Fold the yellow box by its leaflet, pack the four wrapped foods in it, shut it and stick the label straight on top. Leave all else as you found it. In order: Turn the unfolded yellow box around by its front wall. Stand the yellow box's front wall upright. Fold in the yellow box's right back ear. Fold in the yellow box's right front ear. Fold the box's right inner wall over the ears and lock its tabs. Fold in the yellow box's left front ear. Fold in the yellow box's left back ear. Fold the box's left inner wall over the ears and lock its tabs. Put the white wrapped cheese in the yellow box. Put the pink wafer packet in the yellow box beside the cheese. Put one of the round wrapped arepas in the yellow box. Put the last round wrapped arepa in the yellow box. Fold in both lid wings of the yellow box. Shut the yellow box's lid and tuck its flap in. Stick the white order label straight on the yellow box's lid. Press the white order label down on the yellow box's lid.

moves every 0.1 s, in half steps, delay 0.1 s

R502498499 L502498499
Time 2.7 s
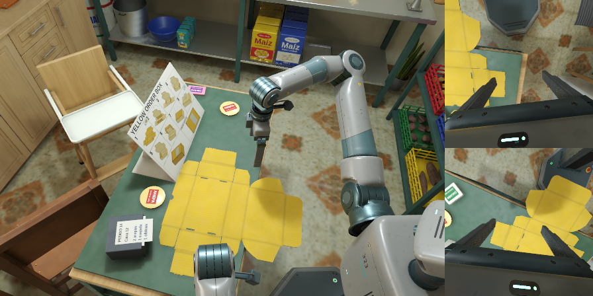C553 R536714408500600500503500400128e609657450 L501721291500600500502500400128e516665208

R502494499 L502496499
R503486498e497488500 L502488499e498492501
R503474498e497476500 L503476498e498478501
R503462498e497462500 L503462498e498464501
R503450498e497452500 L502450496e498454501
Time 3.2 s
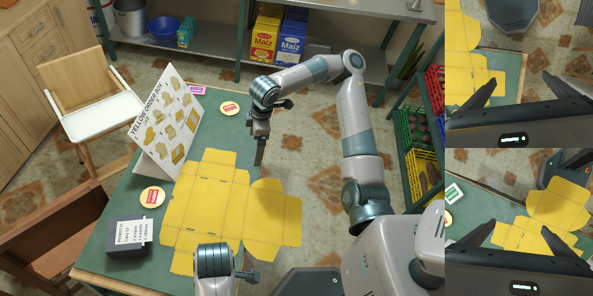C553 R536711408500600500503500400128e609653450 L501718291500600500502500400128e516662208

R502440499e498442497 L500438497e500446503
R502434499e498438497 L502434499e500444503
R502434499e498438497 L503436498e500444503
R503440498e496442498 L503442498e500446503
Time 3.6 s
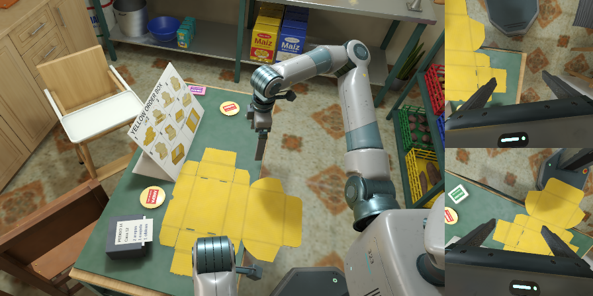C553 R536702408500600500503500400128e609643450 L501708291500600500502500400128e517652209

R503444498e497444500 L503444498e500448503
R503444498e497446500 L502444499e500448503
R502446499e497448500 L502446499e498450501
R502446499e497448500 L503446498e500450503
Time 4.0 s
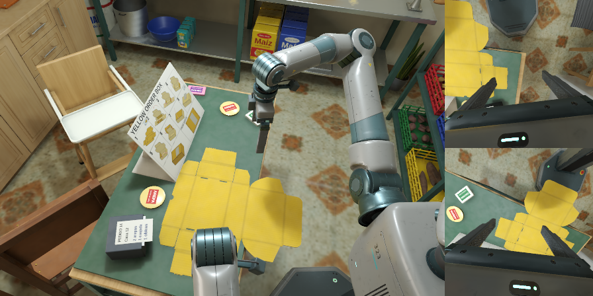C553 R536692408500600500503500400128e609634450 L501699291500600500502500400128e517642209

R502448499e497450500 L503450498e498452501
R503450498e496450501 L503450498e498452501
R503446498e497446500 L502446499e498450501
R503444498e497444500 L502444499e498448501
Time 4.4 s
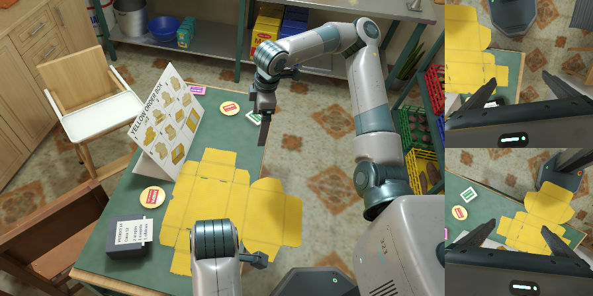C553 R536683408500600500503500400128e609626450 L501690291500600500502500400128e517634209

R503444498e497444500 L503444498e498448501
R503442498e496444498 L503442498e498446501
R503444498e496444498 L502444496e498448501
R502444499e496444498 L500444497e500448503
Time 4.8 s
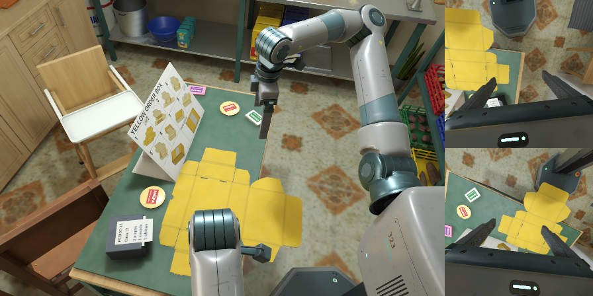C553 R536674408500600500503500400128e609616450 L501680291500600500502500400128e517624209

R502448499e496448501 L503450498e498452501
R502450496e496450501 L503452498e498452501
R503456498e494454502 L503458498e497456502
R503466498e494462502 L502466499e497466502
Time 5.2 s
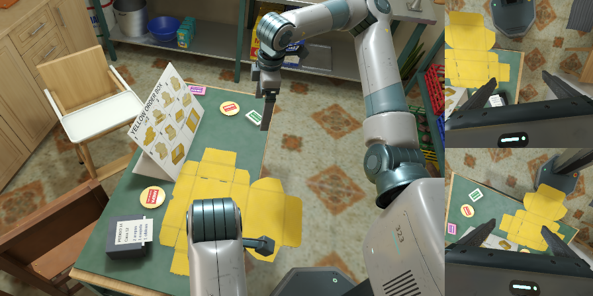C553 R536665408500600500503500400128e609607450 L501672291500600500502500400128e517616208

R503480498 L502480499e497480502
hold
hold
hold
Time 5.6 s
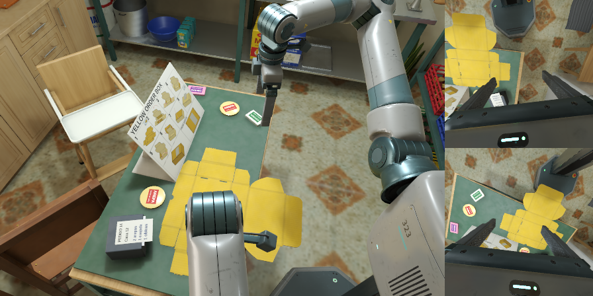C553 R536662408500600500503500400128e609605450 L501669291500600500502500400128e516613208

hold
hold
B499497498
R502496499 B496488494
B491477488
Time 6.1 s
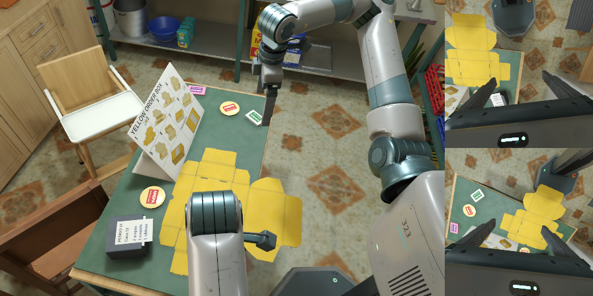C553 R537662410500600500502500400128e611605452 L501669293501600500502500400128e516613211

B487466482
B483457477
B480449472
B477443469
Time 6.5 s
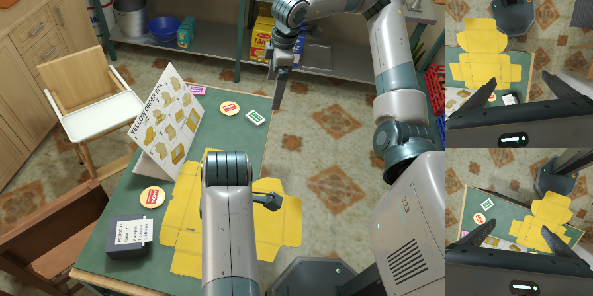C553 R551662433500600500496500400128e627605470 L508669318500600500495500400128e518613235

B476439467
L502498496 B475437466
B475437465
B476439466
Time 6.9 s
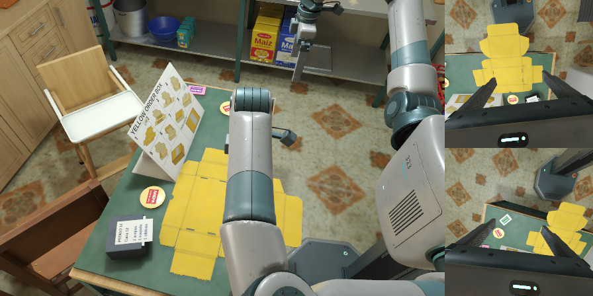C553 R574662466500600500486500401128e654605495 L521669356500600500486500401128e523613272

B477443469
B480449472
B483457476
B487466480
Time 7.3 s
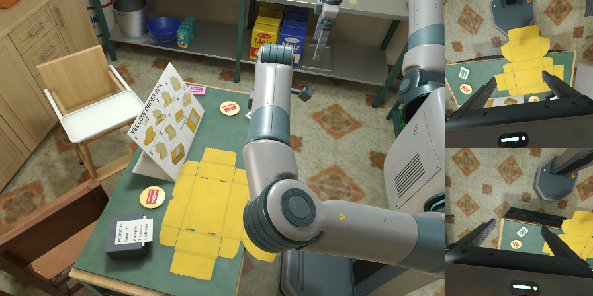C553 R598662492500600499478499402128e678604514 L535668387500600499478499403128e530613302

B490475486
B495486493
hold
hold
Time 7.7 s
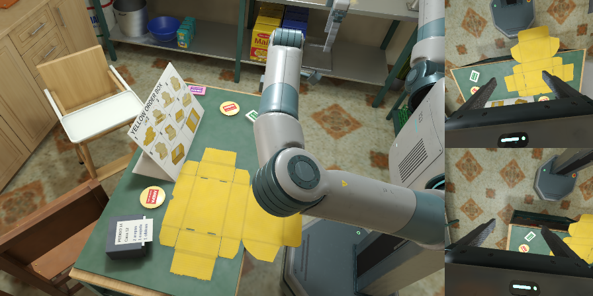C553 R605662500500600499475499403128e686604519 L540669396500600499475499403128e532613311

hold
hold
hold
hold
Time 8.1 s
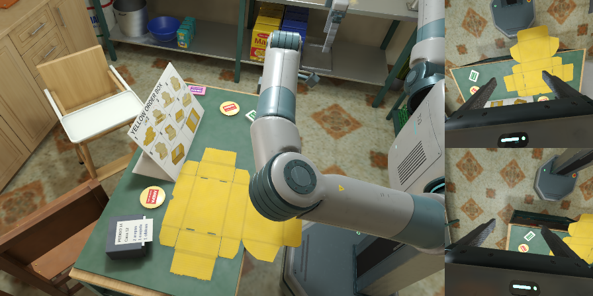C553 R604662499500600500476500403128e687605519 L540669395500600500475500403128e532613311

hold
hold
hold
L502498497 E508502
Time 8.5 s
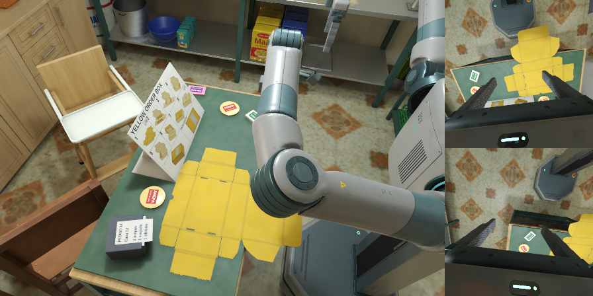C553 R605662499500600500475500403128e687604520 L540669395500600500475500403128e532613311

E532508
E565517
E597526
E615531
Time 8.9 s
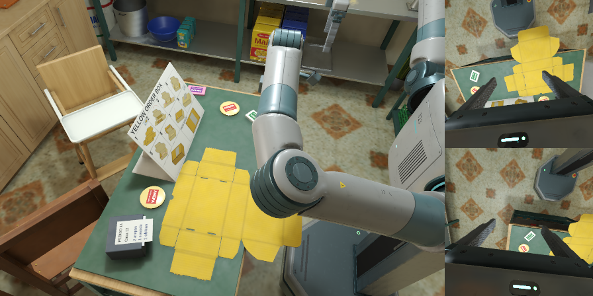C553 R605662499500600500476500403128e687605520 L540669396500600500475500403128e532613312

E614530
E593525
E559515
hold
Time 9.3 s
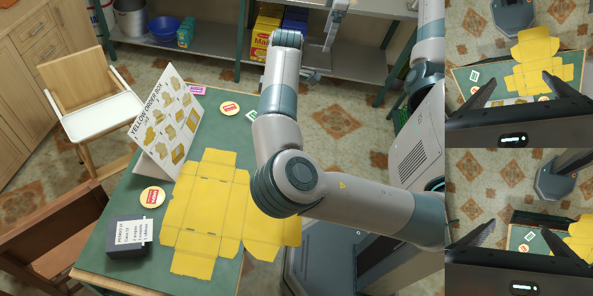C553 R605662499500600500476500403128e687605520 L540669395500600500475500403128e532613312

hold
hold
hold
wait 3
R501498496498500500500
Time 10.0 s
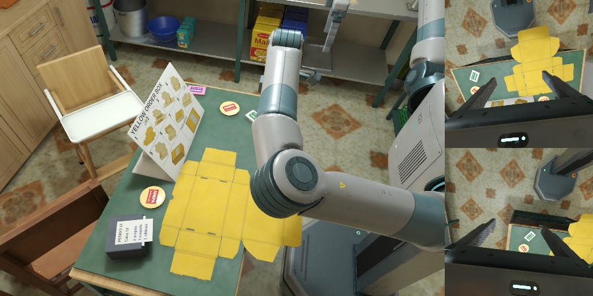C553 R605662499500600500476500403128e687605520 L540669396500600500475500403128e532613312

R499500490496500501500
R498502482490502502500
R496504474487504505500e503512505
R493506465479504507500e506520507
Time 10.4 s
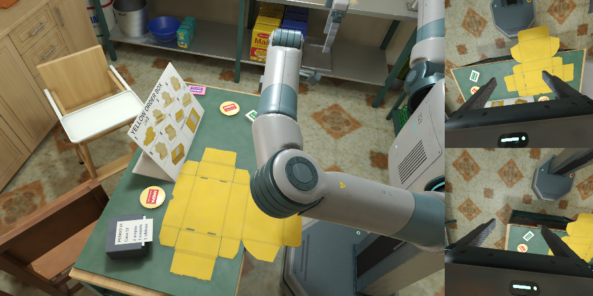C553 R604663497499600495475495403128e687606520 L540669395500600500475500403128e532613312

R491506455475506508500e506520507
R488504443469506508500e504526509
R484502436463508509500e505532511
R479496427455510511500e505540513
